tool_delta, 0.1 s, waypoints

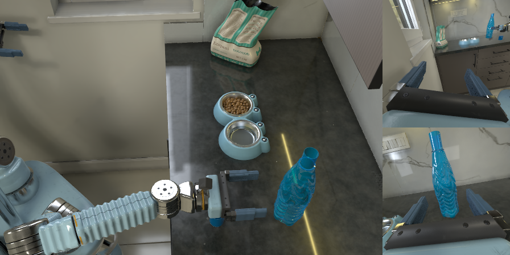R 167 834 492, 100 0 7, 7 0 -100, 94. L -583 851 1106, 100 7 0, -2 32 -95, 94. Camera 1823, 1 77 64, 100 -1 0

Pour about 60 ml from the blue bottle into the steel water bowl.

R490493541501500500500 L499500499
